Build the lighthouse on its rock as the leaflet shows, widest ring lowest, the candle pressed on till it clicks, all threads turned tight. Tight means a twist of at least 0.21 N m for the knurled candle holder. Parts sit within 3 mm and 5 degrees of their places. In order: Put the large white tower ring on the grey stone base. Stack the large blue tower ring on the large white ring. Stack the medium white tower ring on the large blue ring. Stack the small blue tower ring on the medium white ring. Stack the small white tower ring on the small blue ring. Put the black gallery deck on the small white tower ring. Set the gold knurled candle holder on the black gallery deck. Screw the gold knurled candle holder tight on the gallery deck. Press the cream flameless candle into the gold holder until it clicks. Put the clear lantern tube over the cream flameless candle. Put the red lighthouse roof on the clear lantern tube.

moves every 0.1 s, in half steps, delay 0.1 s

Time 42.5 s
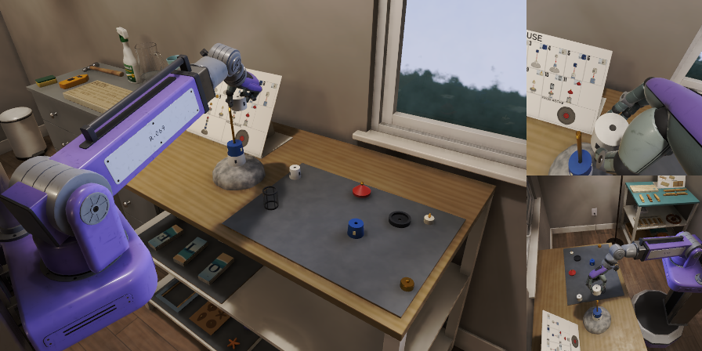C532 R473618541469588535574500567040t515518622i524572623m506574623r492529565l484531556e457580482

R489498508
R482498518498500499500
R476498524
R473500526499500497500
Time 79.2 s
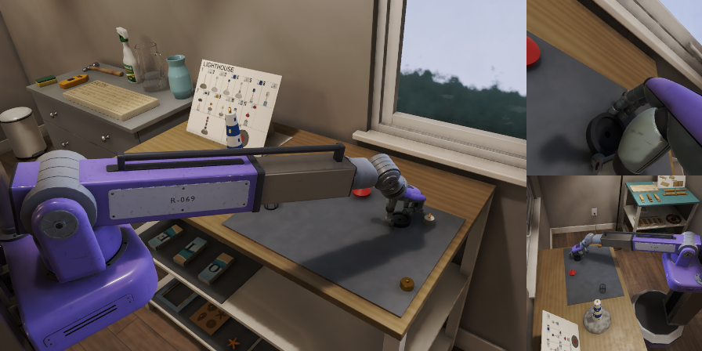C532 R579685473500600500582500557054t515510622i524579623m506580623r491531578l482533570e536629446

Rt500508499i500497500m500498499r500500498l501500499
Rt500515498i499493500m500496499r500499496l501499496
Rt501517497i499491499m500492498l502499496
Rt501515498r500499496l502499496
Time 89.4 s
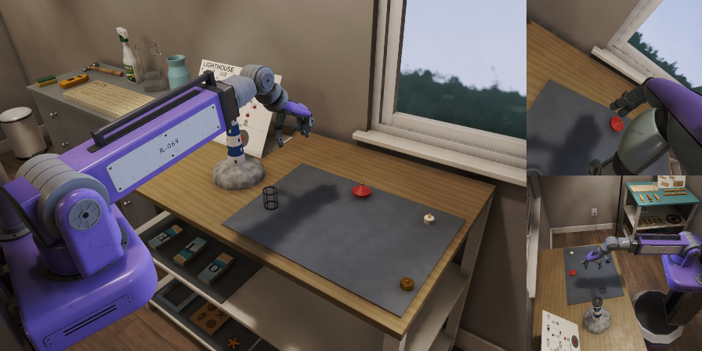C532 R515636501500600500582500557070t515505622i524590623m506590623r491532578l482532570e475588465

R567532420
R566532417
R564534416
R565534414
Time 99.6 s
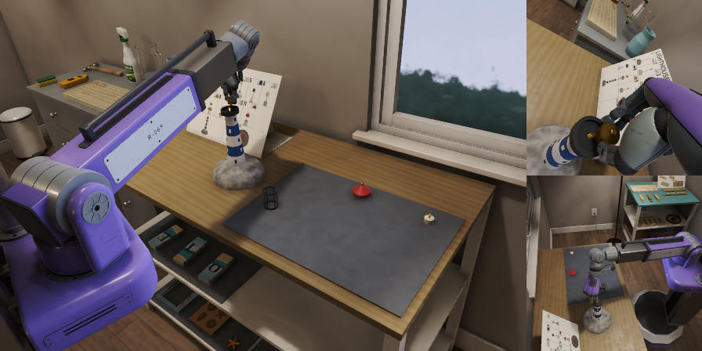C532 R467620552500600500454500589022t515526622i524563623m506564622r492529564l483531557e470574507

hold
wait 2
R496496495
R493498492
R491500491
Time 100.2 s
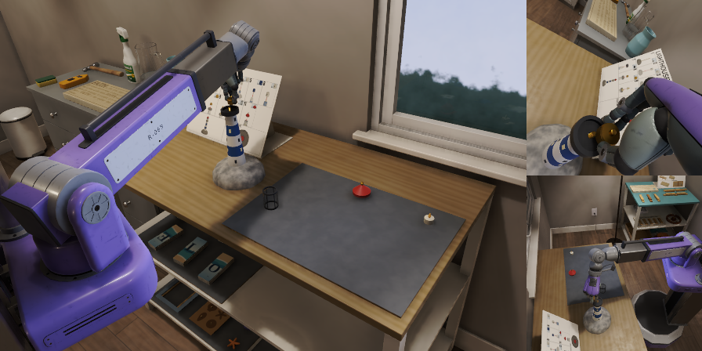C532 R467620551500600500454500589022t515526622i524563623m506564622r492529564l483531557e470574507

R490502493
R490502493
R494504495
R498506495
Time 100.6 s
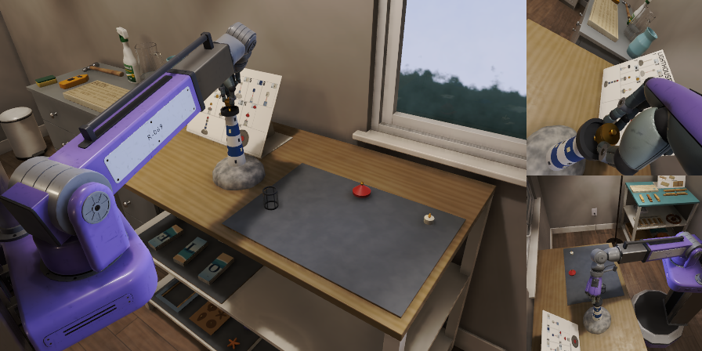C532 R465621550500600500454500589022t515526622i524563623m506564622r492529564l483531557e468574506

R499508497
R499508497
R499510497
R502510496
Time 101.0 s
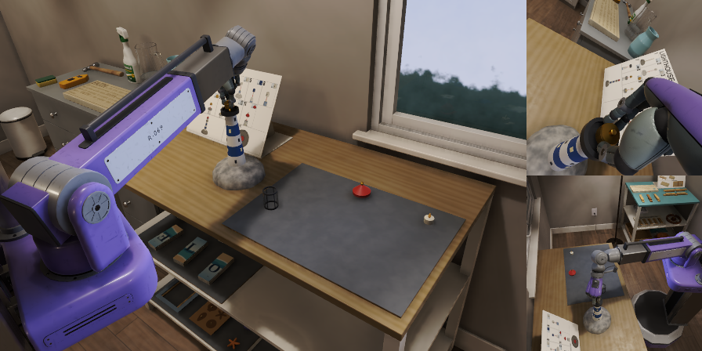C532 R464623550500600500454500589022t515526622i524563623m506564622r492529564l483531557e468576505

R501508498
R499506497
R500504496
R500504496
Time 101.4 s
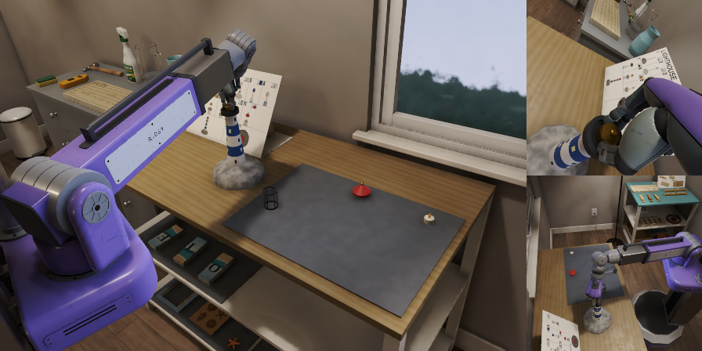C532 R464625550500600500454500589022t515526622i524563623m506564622r492529564l483531557e468578505

R501498498
Rt503516496i498491498
hold
hold
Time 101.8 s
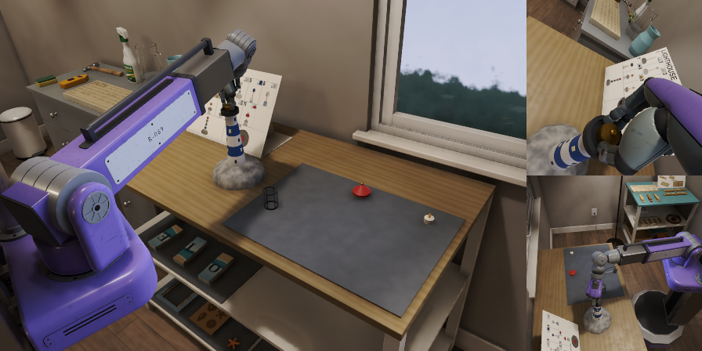C532 R464625550500600500454500589022t515526622i524563623m506564622r492529564l483531557e468578505

hold
hold
R502498496500516500500
R502500496500536500500
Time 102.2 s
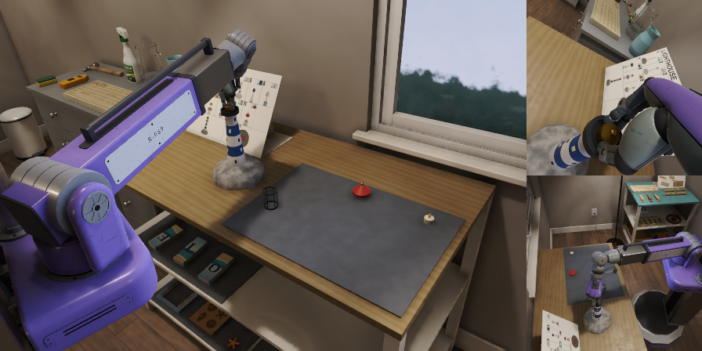C532 R464625550500600500458500591022t515526622i524563623m506564622r492529564l483531557e467578505

R502500496500566500500
R501500498500594500500
R501500498501608498500
R502500496501610498500
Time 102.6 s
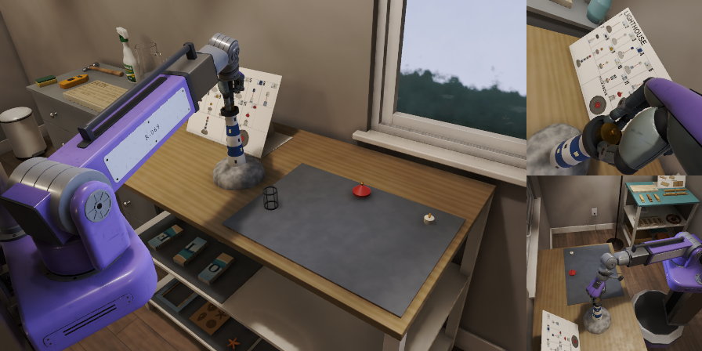C532 R465625550499600499518501598022t515526622i524563623m506564622r492529564l483531557e453578500

R502500496501612498500
R502500496501610498500
R502500496499610497500
R502500496499612497500
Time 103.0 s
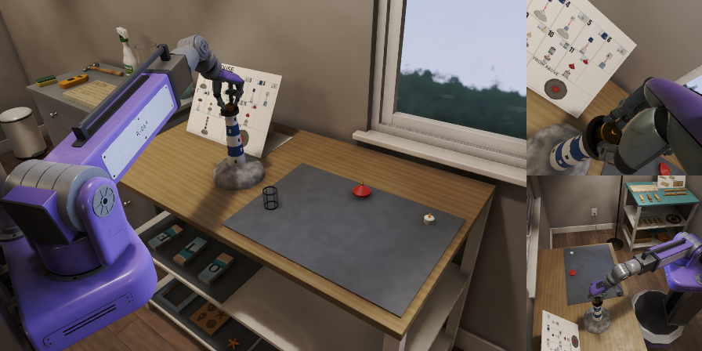C532 R465625550499600500577501564022t516526622i524563623m506564622r492529564l483531557e440578504

R502500496498612499500
R502500496498610499500i498490498m501495499
R502500496498610499500
R500500496498604499500
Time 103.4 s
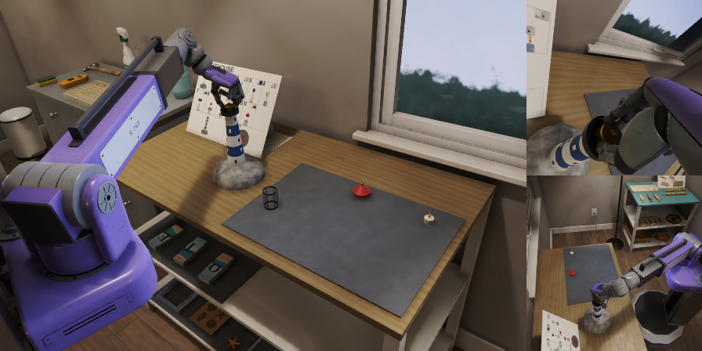C532 R465625550500600501599500488022t515526622i524563623m506564622r492529564l483531557e432578522

R500500496498568499500
hold
R499500497497504501500
hold
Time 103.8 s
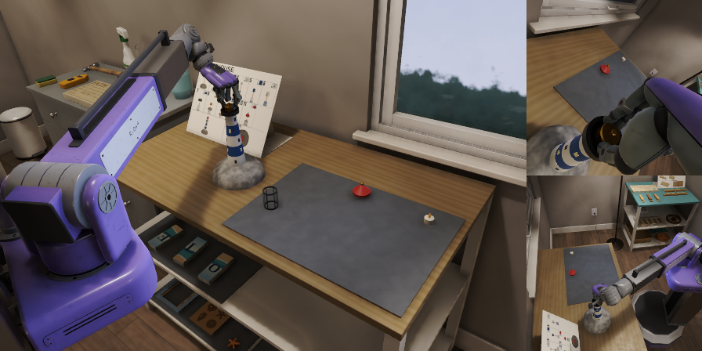C532 R465625549501600501587500451023t515526622i524562623m507564622r492529564l483531557e434578535

hold
Rt504516495i498492498m499496499
Rt503511498i499499500
Rt502497501i498513501m499485490r499500501l500500501
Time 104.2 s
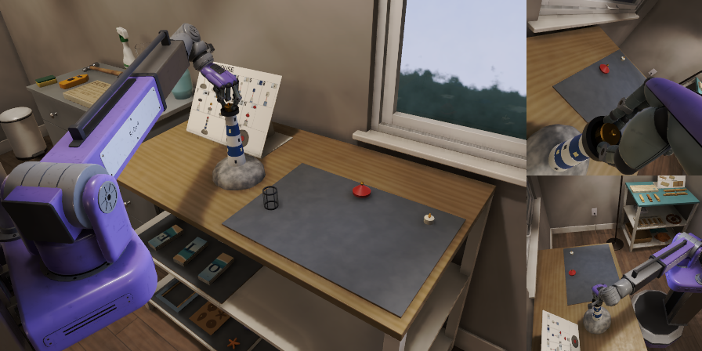C532 R465625550500600500587500450023t515526622i523563623m506564623r492529564l483531557e434578535

Rt500477502i497529499m499480480r499501505l501500505
R501500498t500469500i494535496m499474470l500500505
Rt499470500i495524497m500478470r499502510l499501511
Ri495515496m501487482l499501506
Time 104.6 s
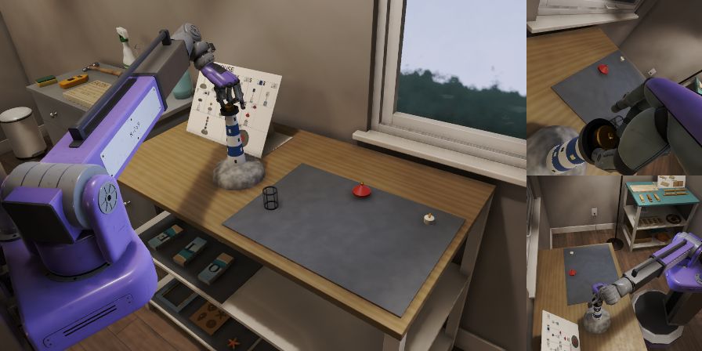C532 R465625549500600500587500450052t516501624i518596621m505540596r492530571l483531562e434578535

Rt499489498m501496493r500502507
Rm500498496r500501503l500501502
Rt500498499i500498501m500499496l500501505
R498494495500492500500t500504500i500493502
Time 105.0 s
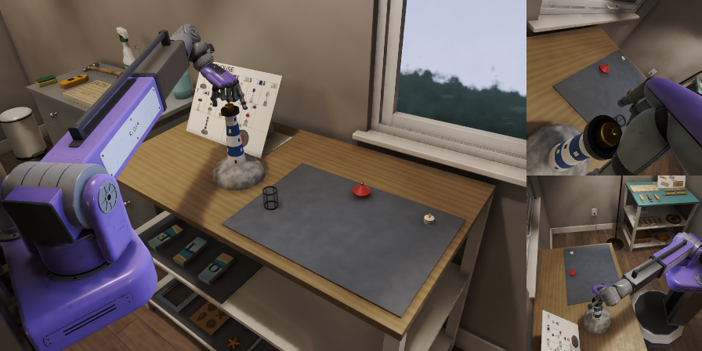C532 R465625550500600500587500451064t515491622i516602619m506536588r491531577l482532568e434578535

R495492493500484500500t500508500i500490503
R495492493500474500500t500511500i499490502
R499496497502462501500t500510499i499491496
R502498496502434501500t500510494i500491491
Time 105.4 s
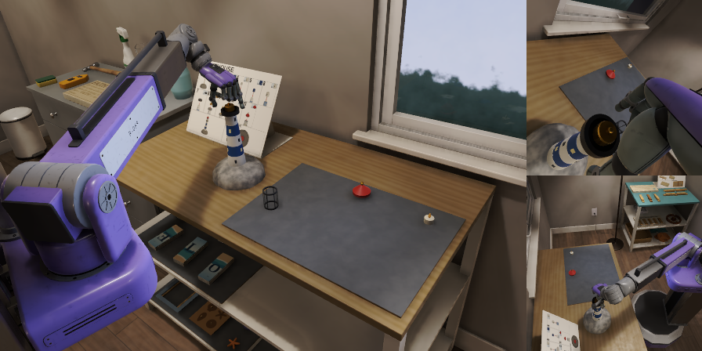C532 R465624549500600500595500468047t515501622i515590621m506536587r491531578l482532570e432577530

R502498496500406500500t500511488i501490486
R502498496500392500500t500510487i501490487
R504498497502390501500t501510489i502490491
R504498497502390501500t501509493i500497496
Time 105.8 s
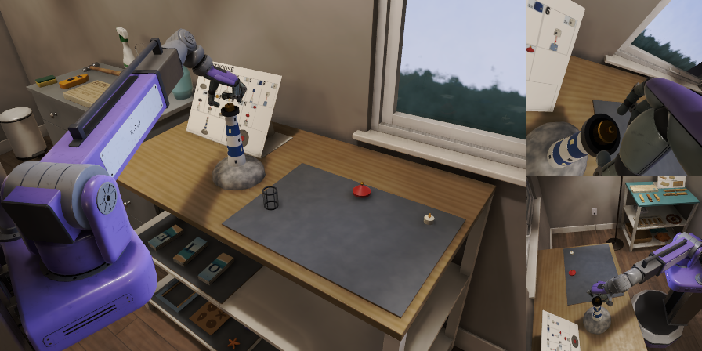C532 R465624549500600499595501530030t515513610i516579607m506536587r491531578l482532570e433577516

R504498497504390500500t501505497i501498499
R503498499504392502500t500505498i500497500
R503496499504390502500t500501500i500497500
R504496502502390501500t500504499i500495498m500499497r500499497l501500498
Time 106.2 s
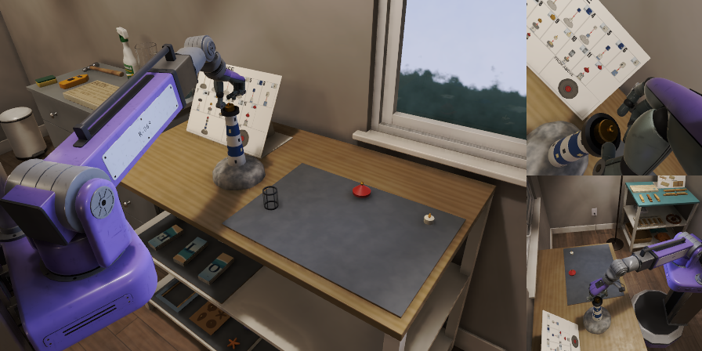C532 R465624549500600499535501594019t516521605i517574605m506536587r491531578l482532570e449578500

R504498502502390501500t500502499i500499500m501500500r500500499l500500501
R502498501501390503500t500502499i500497499m501500500l501500500
R500498500503398504500t500499500i500501501m500501502r500500501l500500502
R501498498503434504500t501499500
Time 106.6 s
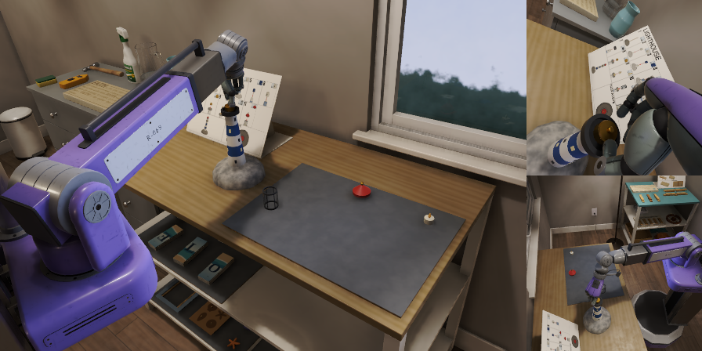C532 R465624550502600500459501591016t516523604i517572605m507536586r491531578l482532570e467577505

R501498498500474504500
hold
hold
hold
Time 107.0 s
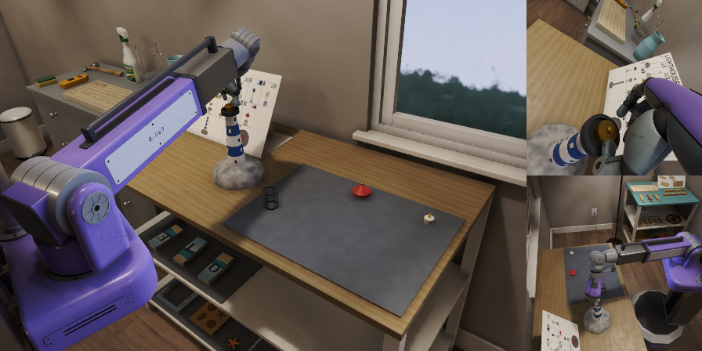C532 R465624550500600500449500586018t517522604i517573605m506537587r491531579l482532571e470577507

R499502497
R499506497
R499508497
R499508497
R499508497
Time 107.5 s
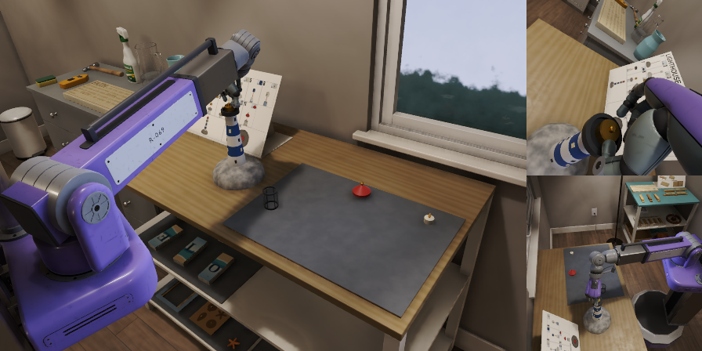C532 R465626550500600500449500586018t517522604i517573605m506537587r491531579l482532571e470579507

R501508498
R501508498
R499508497
R499506497
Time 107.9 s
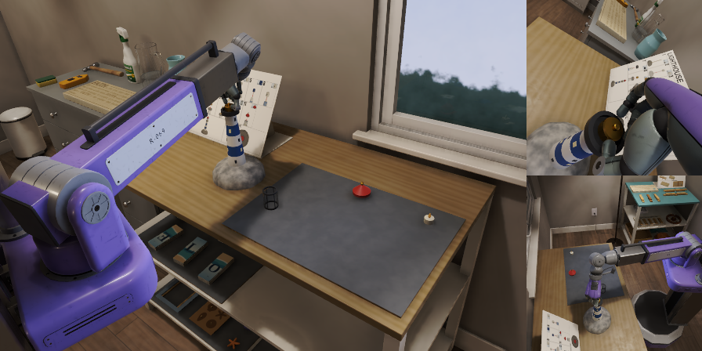C532 R465628550500600500449500586018t517522604i517573605m506537587r491531579l482532571e470580507

hold
R502500496
R500502496
R499502497
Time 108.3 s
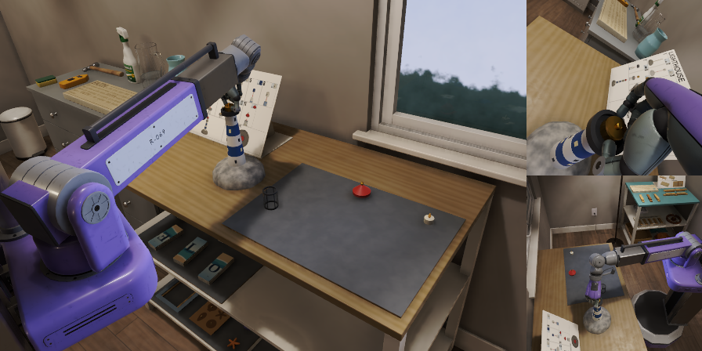C532 R465629550500600500449500586018t517522604i517573605m506537587r491531579l482532571e470581507

hold
R501498498
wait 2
Ri500499500
hold
